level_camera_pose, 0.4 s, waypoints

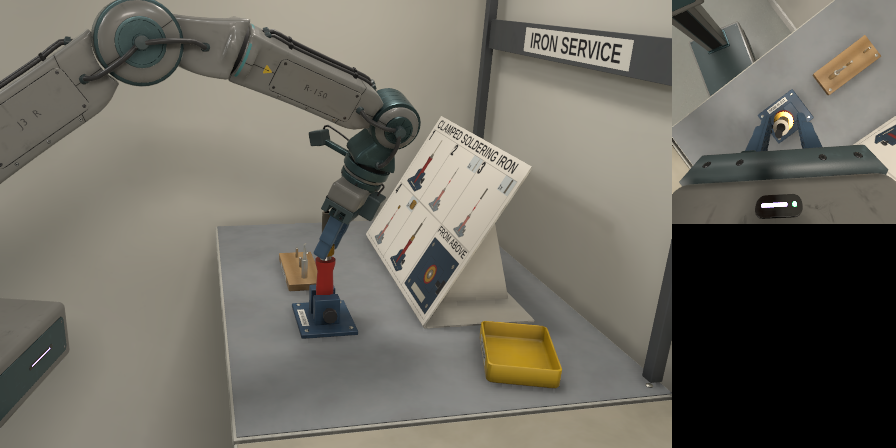R -1 371 949, -37 92 14, 36 0 93, 37. Camera 504, 1 33 94, 100 -3 0
R500593487463592514536500593037

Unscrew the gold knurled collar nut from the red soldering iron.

R500593487489592538597501525037
